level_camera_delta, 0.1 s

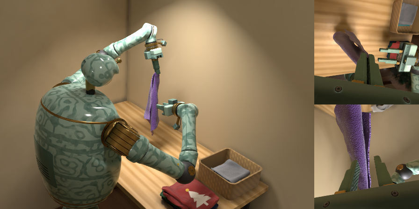R 65 714 1525, -56 25 79, -81 0 -58, 30. L 35 575 1642, 27 95 -17, 46 -28 -84, 3. Base. Camera 1041, 2 42 91, 100 -6 0

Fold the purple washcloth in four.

R496530492498512499500 L500500500500500500498 B500500500
